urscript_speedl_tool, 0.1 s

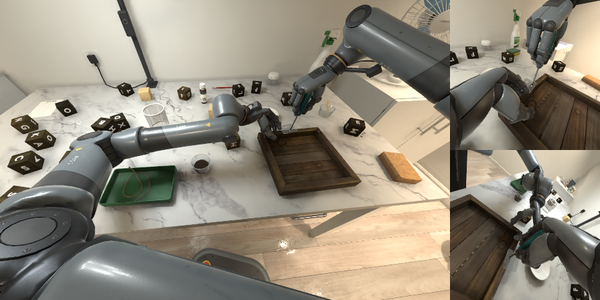R 264 309 448, 1 100 0, -99 1 -12, 1, tips 25 36 122, 25 62 126, 6 45 118, -14 43 56. L 184 376 408, 66 69 -29, -42 3 -91, 34, tips 17 -22 124, 26 -72 125, 6 -72 124, -15 -72 121. Base. Head 13 50. Camera 441, 0 76 65, 100 0 0

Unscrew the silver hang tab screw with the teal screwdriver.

speedl(in_tool([0.001, 0.003, -0.010, -0.01, 0.00, -0.82]), a=5) # right
rq_move(253) # right
set_thumb([0.000, 0.000, 0.000]) # right
set_index([0.000, 0.000, 0.000]) # right
set_middle([0.000, 0.000, 0.000]) # right
set_ring([0.000, 0.000, 0.000]) # right
speedl(in_tool([0.000, 0.000, 0.000, 0.00, 0.00, 0.00]), a=5) # left
rq_move(163) # left
set_thumb([0.000, 0.000, 0.000]) # left
set_index([0.000, 0.000, 0.000]) # left
set_middle([0.000, 0.000, 0.000]) # left
set_ring([0.000, 0.000, 0.000]) # left
set_base([0.000, 0.000, 0.00])
set_head([0.00, 0.00])
